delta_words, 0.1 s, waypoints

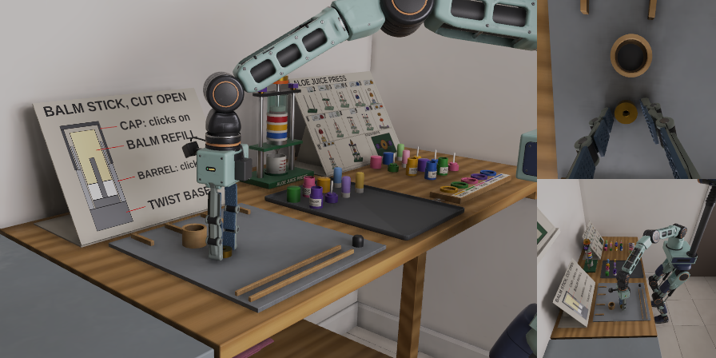R -79 409 1063, -1 100 0, 38 0 92, 46. Base. Camera 441, 0 26 97, 100 -1 0

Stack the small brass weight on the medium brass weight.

R right 0 tipaway 0 close 20 B500500500
